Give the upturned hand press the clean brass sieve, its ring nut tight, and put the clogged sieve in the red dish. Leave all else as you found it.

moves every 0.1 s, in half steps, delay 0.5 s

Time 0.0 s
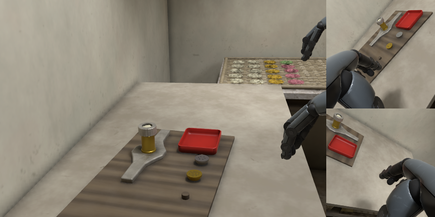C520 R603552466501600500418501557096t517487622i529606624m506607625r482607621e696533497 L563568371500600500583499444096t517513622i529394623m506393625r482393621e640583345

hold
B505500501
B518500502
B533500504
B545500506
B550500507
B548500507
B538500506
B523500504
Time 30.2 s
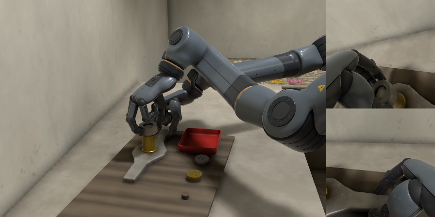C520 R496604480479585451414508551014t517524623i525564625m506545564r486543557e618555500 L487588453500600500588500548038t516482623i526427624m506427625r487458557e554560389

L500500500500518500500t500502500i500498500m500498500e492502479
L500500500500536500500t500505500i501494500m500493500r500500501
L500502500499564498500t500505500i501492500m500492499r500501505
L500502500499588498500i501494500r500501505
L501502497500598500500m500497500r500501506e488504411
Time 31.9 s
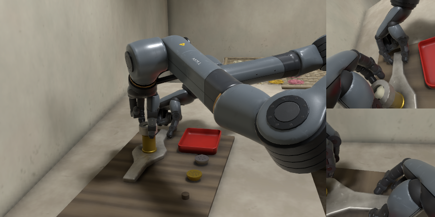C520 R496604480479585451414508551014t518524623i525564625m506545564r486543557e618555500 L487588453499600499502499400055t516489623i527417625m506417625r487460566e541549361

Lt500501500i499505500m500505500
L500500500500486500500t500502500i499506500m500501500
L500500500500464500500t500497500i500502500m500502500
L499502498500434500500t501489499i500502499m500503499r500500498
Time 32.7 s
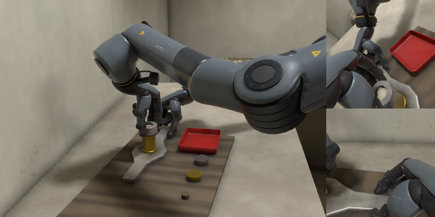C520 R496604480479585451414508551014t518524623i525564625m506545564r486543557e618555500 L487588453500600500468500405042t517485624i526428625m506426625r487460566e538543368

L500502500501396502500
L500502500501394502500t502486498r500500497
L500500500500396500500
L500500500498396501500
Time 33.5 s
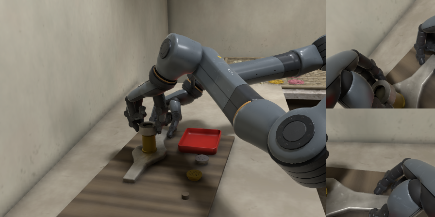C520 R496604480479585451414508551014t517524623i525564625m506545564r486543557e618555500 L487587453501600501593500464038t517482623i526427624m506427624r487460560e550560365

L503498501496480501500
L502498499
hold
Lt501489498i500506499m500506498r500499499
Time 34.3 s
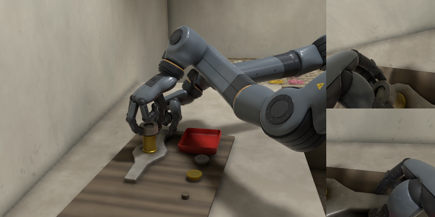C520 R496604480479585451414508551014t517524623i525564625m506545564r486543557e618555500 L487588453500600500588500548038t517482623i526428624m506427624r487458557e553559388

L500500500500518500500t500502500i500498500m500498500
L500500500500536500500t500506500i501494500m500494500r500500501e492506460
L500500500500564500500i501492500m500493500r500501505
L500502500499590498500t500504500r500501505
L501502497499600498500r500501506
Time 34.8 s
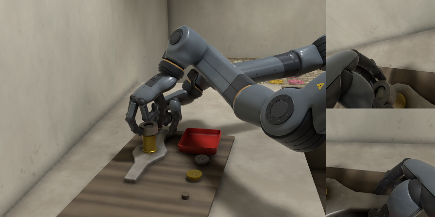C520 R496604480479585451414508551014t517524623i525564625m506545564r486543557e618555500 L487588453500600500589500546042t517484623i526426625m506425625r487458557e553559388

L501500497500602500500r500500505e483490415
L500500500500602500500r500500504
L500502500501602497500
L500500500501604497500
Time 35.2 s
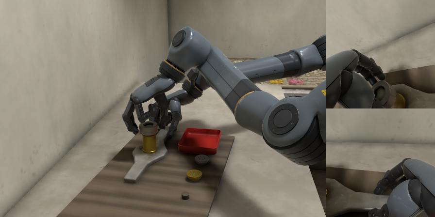C520 R496604480479585451414508551014t517524623i525564625m506545564r486543557e618555500 L487588453500600500600500501055t517489623i527418625m506418625r487459561e551561375

L497498499501602497500
L497498499501602497500
L498496501503602497500t500497500i500503500m500503500
L498496501501600497500t500494500i500505500m500505500
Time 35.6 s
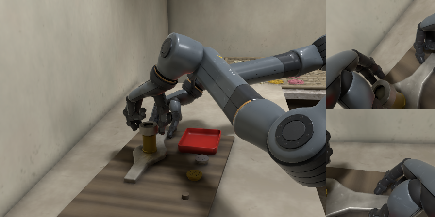C520 R496604480479585451414508551014t517524623i525564625m506545564r486543557e618555500 L488588453500600499572499430056t516490623i527417625m506417625r487460566e547557359

L498496501502596499500m500505500
L499496503502562499500t500495500i500505500m500505500
L501498502501522497500t500496500i500505500m500505500
L500498500499506498500t500501500i500505500m500506500
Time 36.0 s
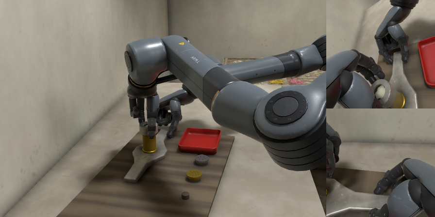C520 R496604480479585451414508551014t517524623i525564625m506545564r486543557e618555500 L487588453500600499502499400055t516490623i527417625m506418625r487459567e540547360

L500498500499500498500i500505500m500506500
L500500500500484500500t501498500i500501500m500501499
L500502500500464500500t501491499i500503499m500503498r500500498
L499502498500434500500t501484498i500505499m500505498r500500497
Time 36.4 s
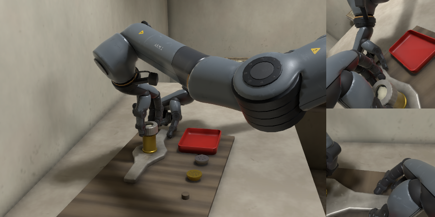C520 R496604480479585451414508551014t517524623i525564625m506545564r486543557e618555500 L487588453500600500457500410044t516484624i526424625m506424625r487459567e536541371

L500502500500410500500t501484498i499507499m500507498
L502502499500400500500t501484498i499508499m500508498r500500497
L501502502501398502500i499509499m500509498r500500497e533544468
L501502502501396502500i499509498
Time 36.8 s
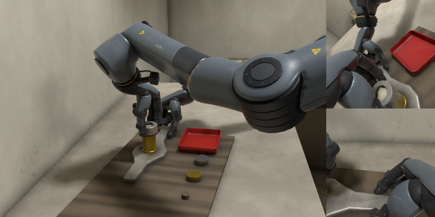C520 R496604480479585451414508551014t517524623i525564625m506545564r486543557e618555500 L487587453500600500468500405041t517484624i526426625m506427624r487459566e537542367

L501502502501396502500r500500497
L501502502501394502500
L501502502500396500500
L500502500498394501500t503485497r500499497
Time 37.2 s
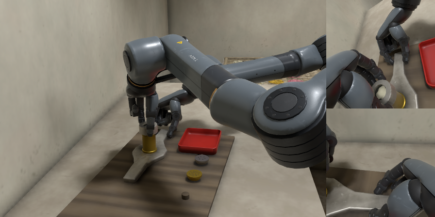C520 R496604480479585451414508551014t517524623i525564625m506545564r486543557e618555500 L487587453500600500540499408038t516482624i526427625m506427624r487459562e543551356

L500500500498396501500
L501500502499394503500
L501500502499404503500
L501498502498442501500t503484497r500499499
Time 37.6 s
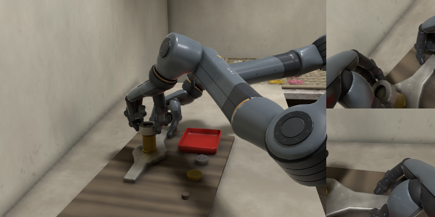C520 R496604480479585451414508551014t517524623i525564625m506545564r486543557e618555500 L487587453501600501593500464038t515482624i526427624m506427624r487459559e549559364

L501498502497480499500
hold
L501500502498500501500
Lt502489498i499506499m500506498
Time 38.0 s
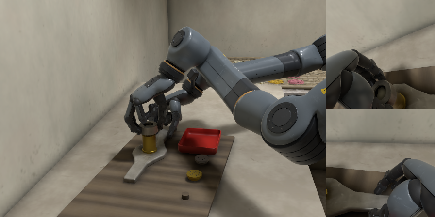C520 R496604480479585451414508551014t517524623i525564625m506545564r486543557e618555500 L487588453500600501592500540038t516482623i526427624m506428624r487458557e552560384

Lt501492499i500504499m500504499
Lt500497500i500502500m500502500
L500500500500502500500t500501500i500499500m500499500
Lt500501500
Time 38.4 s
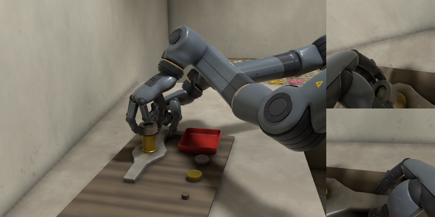C520 R496604480479585451415508551014t517524623i525564625m506545564r486543557e618555500 L487588453500600500588500548038t517482623i526427624m506428624r486457556e552558388

L500500500500506500500t500502500i500499500m500498500
L500500500500518500500t500502500i500498500m500498500e492502479
L500500500500534500500t500505500i501494500m500493500r500501502
L500500500499564498500t500506500i501492500m500492500r500501505
L500502500499590498500t501504500i501494500r500503506
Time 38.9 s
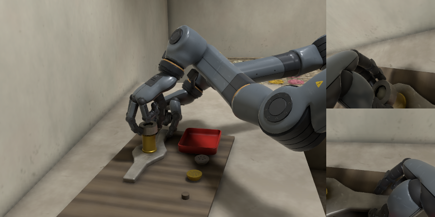C520 R496604480479585451415508551014t517524623i525564625m506545564r486543557e618555500 L487587453500600500588500547042t516484623i526425625m506426625r486457556e552559387

L501502497500600500500r500502506e487498407
L501500497500602500500r500501505
L500500500501602497500r500500504
L500500500501602497500
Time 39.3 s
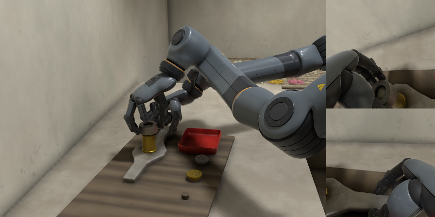C520 R496604480479585451415508551014t518524623i525564625m506545564r486543557e618555500 L487587453500600500598500519051t516488623i527420625m506420625r487458558e551560379

L500500500501602497500
L497498499501602497500
L497498499501602497500
L497498499501602497500t500497500i500503500m500503500
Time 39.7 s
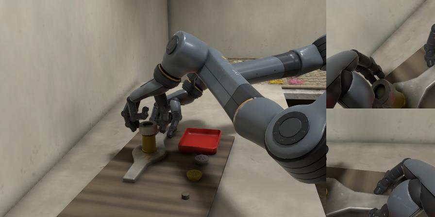C520 R496604480479585451415508551014t517524623i525564625m506545564r486543557e618555500 L487587453500600499584500445056t517490623i527417625m506417625r487460565e548558361

L498496501502604499500t500495500i500505500m500505500
L499496503502594499500t500495500m500505500
L499496503501560497500t500495500i500505500m500505500
L500496500501522497500t500496500i500505500m500506500
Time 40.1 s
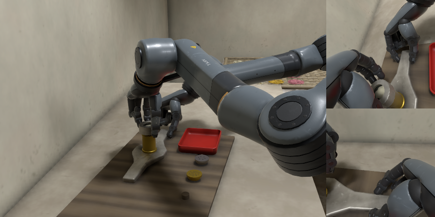C520 R496604480479585451415508551014t517524623i525564625m506545564r486543557e618555500 L488588453500600499522499402056t517490623i527417625m506417625r487460566e541549357

L499498498499506498500t500496500i500505500m500506500
L499500498499500498500t500501500i500505500m500506500
L501500502500484500500t500499500i500501500m500502499
L500502500500464500500t500492499i500503499m500504498r500499499
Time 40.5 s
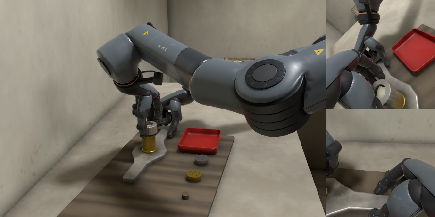C520 R496604480479585451414508551014t517524623i525564625m506545564r486543557e618555500 L487587453499600500459500409046t517485623i526422625m506422625r487460566e536540370

L499502498500436500500t501484498i500504499m500505498r500500497
L499502498498410501500t501483497i500506499m500506498
L500502500500398500500t502484497i499508499m500508498r500500497
L501502502501396502500m500509498r500500497
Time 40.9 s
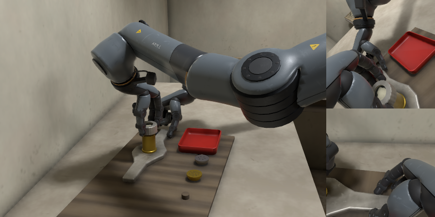C520 R496604480479585451414508551014t517524623i525564625m506545564r486543557e618555500 L487587453500600500461500408042t517485624i526427625m506427625r487460566e536540369

L501502502501396502500r500500497e531546493
L501502502501396502500r500500497
L501502502501396502500
L501502502501396502500r500499497
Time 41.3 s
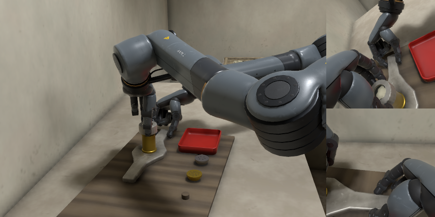C520 R496604480479585451414508551014t517524623i525564625m506545564r486543557e618555500 L487587453501600499521499402038t516481623i526426624m506426624r487460563e541547357

L500502500498396501500
L498500501498394501500
L498500501498396501500r500499499
L500500500498404501500e508486597
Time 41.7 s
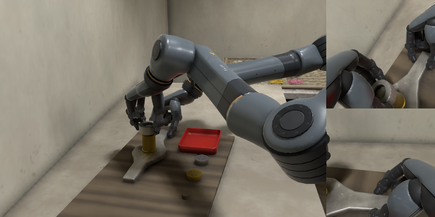C520 R496604480479585451414508551014t517524623i525564625m506545564r486543557e618555500 L487587453500600501585500447038t517481623i526426625m506426625r487460560e547556360

L503500501498442501500
L503500501497478499500
L502500499497496499500
L500500500
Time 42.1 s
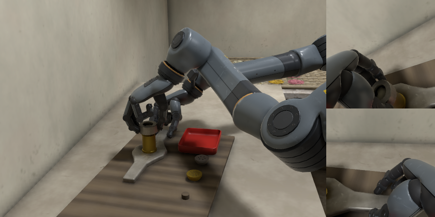C520 R496604480479585451414508551014t517524623i525564625m506545564r486543557e618555500 L487587453500600501597500523038t517482623i526427625m506427625r487459557e550559379

hold
hold
Lt501492499i500504499m500504499
L500500500500502500500t500501500i500501500m500501500
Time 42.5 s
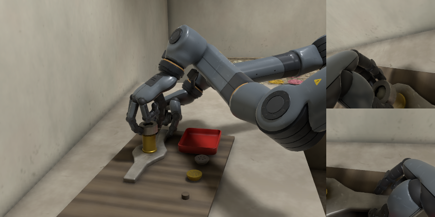C520 R496604480479585451414508551014t517524623i525564625m506545564r486543557e618555500 L487587453500600500588500548038t517481623i526427625m506427625r487458557e551558386

Li500499500m500499500
L500500500500504500500t500502500i500498500m500498500
L500500500500518500500t500502500i500498500m500498500
L500500500500536500500t500503500i500497500m500497500
L500500500499564498500t500507500i501492500m500492500r500501504
L500502500499590498500t500505500i501493500r500501505e487502413
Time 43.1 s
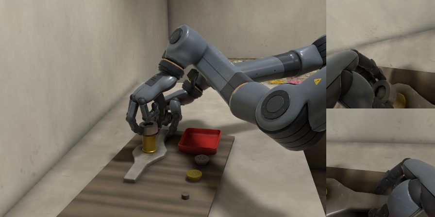C520 R496604480479585451414508551014t517524623i525564625m506545564r486543557e618555500 L487587453500600500588500547040t517483623i526426625m506426625r487458557e551558386

L500502500500600500500t500503500m500495500r500501505
L502500499500602500500r500501506
L502500499501602497500
L500502500501604497500
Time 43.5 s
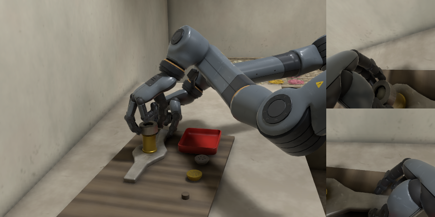C520 R496604480479585451414508551014t517524623i525564625m506545564r486543557e618555500 L487587453500600500596500528046t517485623i526423625m506423625r487458557e550559378

L497500499501602497500r500500502
L497498499501600497500
L498496501502602499500
L498496501502602499500t500497500i500503500m500503500
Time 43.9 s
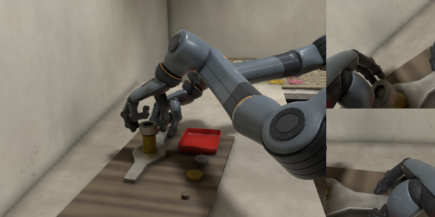C520 R496604480479585451414508551014t517524623i525564625m506545564r486543557e618555500 L488587453500600499589500454056t517490623i527417625m506417625r487460564e547557360

L497496499501602497500t500495500i500505500m500505500
L498496501500596496500t500495500m500505500
L501496502501560497500t500495500i500505500m500506500
L501496504501522497500t500496500i500505500m500506500
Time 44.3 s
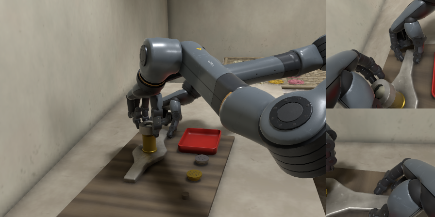C520 R496604480479585451414508551014t517524623i525564625m506545564r486543557e618555500 L487588453500600499531499405056t517490623i527417625m506417625r487460567e541547357

L500498500499506498500t500496500i500505500m500506500
L500500500500500500500t500501500i500505500m500506500
L500498500500484500500t500498500i500501500m500502499
L500496500500464500500t501491499i500503499m500504498r500499498
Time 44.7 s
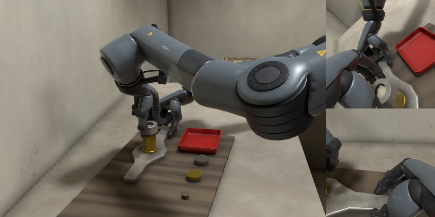C520 R496604480479585451414508551014t517524623i525564625m506545564r486543557e618555500 L487587453499600500461500408047t517485623i526422625m506421625r487460567e536539369

L499498498500436500500t501484498i500505499m500506498r500500497
L499502498500410500500t502483497i500506499m500507498
L502500499500400500500t502484497i499508499m500509498r500500497
L503502501501398502500i499509499r500500497
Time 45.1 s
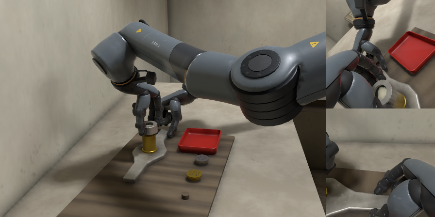C520 R496604480479585451414508551014t517524623i525564625m506545564r486543557e618555500 L487587453500600500458500409042t517485624i526426625m506427625r487460567e536540369

L501502502501396502500r500500497
L501500502501396502500r500500497
L501500502501396502500
L499500503500394500500r500499497
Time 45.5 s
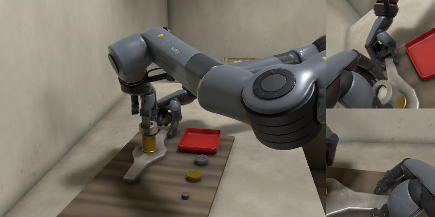C520 R496604480479585451414508551014t517524623i525564625m506545564r486543557e618555500 L487587453500600499512499401038t516481623i526426625m506427625r487460564e540546356

L499500503498396501500
L499500503498396501500
L501500502498396501500t502484497r500499498
L501498502498402501500
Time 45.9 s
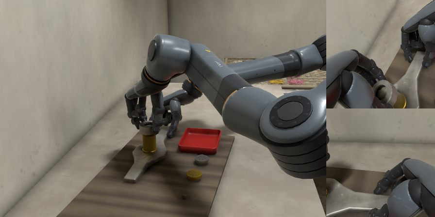C520 R496604480479585451414508551014t517524623i525564625m506545564r486543557e618555500 L487586453500600500579500438038t516482623i526427625m506427625r487460560e545554358

L501494502496440501500
L501492502498478501500
L500490500
L500490500
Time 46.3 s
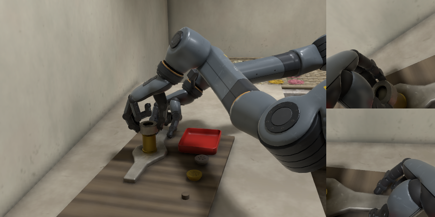C520 R496604480479585451414508551014t517524623i525564625m506545564r486543557e618555500 L487587453501600501599499513038t516482623i526427625m506428625r487459558e548558377

hold
hold
hold
hold
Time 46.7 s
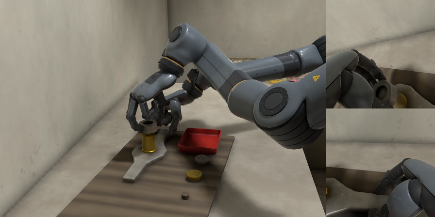C520 R496604480479585451415508551014t518524623i525564625m506545564r486543557e618555500 L487586453500600501588500548038t516482623i526427625m506427625r487458556e549556386

hold
hold
L499500498
hold
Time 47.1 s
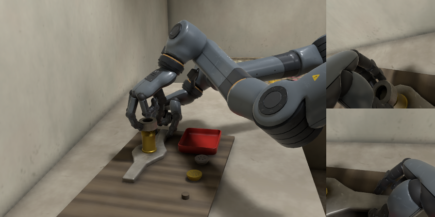C520 R496604480479585451415508551014t517524623i525564625m506545564r486543557e618555500 L487585453500600500588500548038t517482623i526427625m506427625r487458556e549556386

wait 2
L500488500
L499474498498502501500
L497468493498510501500
Rt504520495i498479491 L493470486500520500500e484494468
Rt501507499i499492498 L483472472499538498500
Rt500499500i500501500 L476474460499556498500
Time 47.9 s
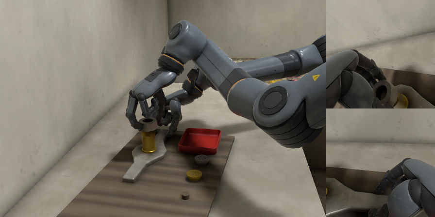C520 R496604480479585451415508551014t517524623i525564625m506545564r486543557e618555500 L487584453500600500588500548038t517482623i526427625m506427625r487458556e549556386

Rt500499500i500501500 L474482454502564499500
Rt500498500i500502500 L474492454500566500500
R499490498t500498500i500502500 L472498453500568500500
R499474498502500499500t500494500i501506500m500500502r500499501 L472500453501568497500
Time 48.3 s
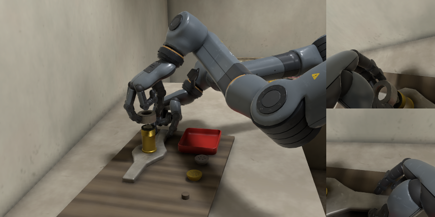C520 R496604480479585451414508551015t518524623i525564625m506545564r486543557e618555500 L486578451500600500593500537038t517482623i526427625m506427625r487458556e546554379

R498450494507498497500t500491500i501512500m500499505r500499505 L474500452501566497500e499478423
R497432491515496494500t500494500i501510500m500498507r500497507 L474500452500566500500
R496416482522492492500i501505500m500499507r500498507 L474498452502566499500
R491408471528490490500m500500506r500499505 L472500453501566497500
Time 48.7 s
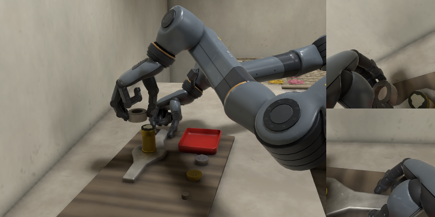C520 R496604480479585451415509551018t517522623i525567625m506545564r486543557e618555500 L480574441500600499599500489038t517482623i526427625m506427625r487458556e545554359

R481424443536488487500r500500503 L471500451501568497500
R473454416541488485500e427442453 L471500451502568499500
R471482406539488485500m500500501r500500501 L472498453502562499500
R473496412534490487500 L474498459500556500500
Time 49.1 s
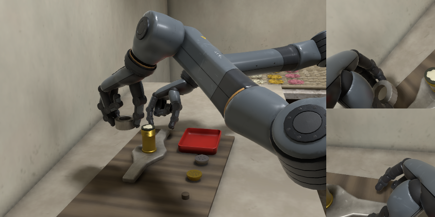C520 R496593479483589458414507550030t517514623i526578625m506543569r487541562e614549502 L474574430500600499581500442038t517482623i526427625m506427625r487458556e545549344

R483502436524494491500 L483498472500542500500
R490502461515496494500 L493498486500526500500
R496502484507496497500 L498498494500512500500
hold
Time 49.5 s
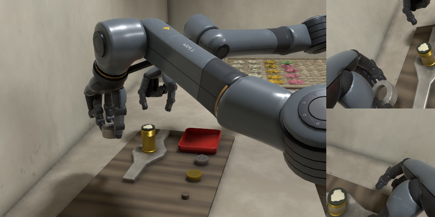C520 R492579466495598483410503544030t517514623i526578625m506544574r487540566e600538493 L468575420500600500542500409038t517482623i526427625m506427625r487458556e542542341

L500500500
R500498500
hold
hold
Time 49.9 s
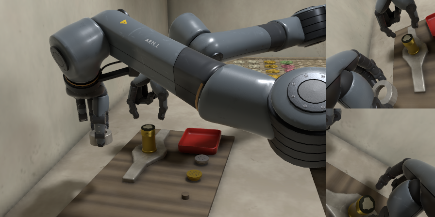C520 R488580454502600499408502540030t517514623i526578625m506544574r487540566e594534482 L465574414500600500516500401038t517482623i526427625m506427625r487458556e540539343

R498514501
R498528501
R498528501
R498524501
R499520498
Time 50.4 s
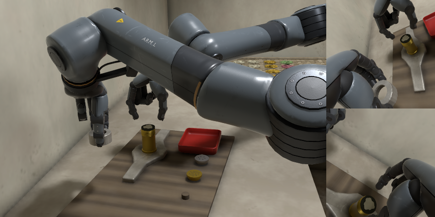C520 R488580454502600500408502539030t517514623i526578625m506544574r487540566e594534482 L465574414500600500515500401038t517482623i526427625m506427625r487458556e540539344

R500514500
R501508502
hold
hold
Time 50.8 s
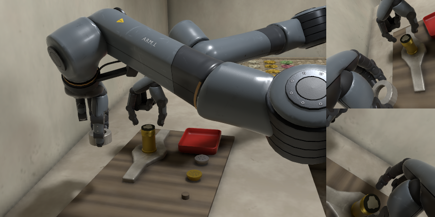C520 R488585454502600500408502539030t517514623i526578625m506544574r487540566e594536480 L465574414500600500515500401038t517482623i526427625m506427625r487458556e540539344

hold
Rt500506500i500494500
Rt500511500i499489500
Rt500504500i500496500
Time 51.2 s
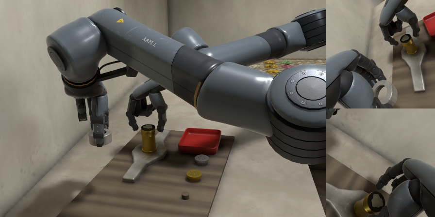C520 R488587454502600500408502539030t517514623i526578625m506544574r487540566e594536480 L465574414500600500515500401038t517482623i526427625m506427625r487458556e540539344

Ri500498500
Rt500499500i500498500
Rt500504500i499493499
Rt500509499i499490498m500500497r500500497
Rt500510498i499489497
